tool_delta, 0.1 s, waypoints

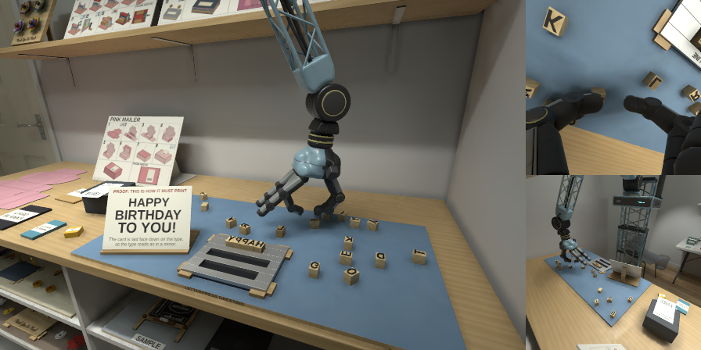R 106 314 624, -14 99 -3, -98 -14 -12, 26, tips 0 -26 157, 30 125 157, 0 24 160, -30 122 160. Camera 374, -1 31 95, 100 3 0

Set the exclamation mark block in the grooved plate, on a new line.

R487479498500497518500t500500500i500498501m500499500r500504496
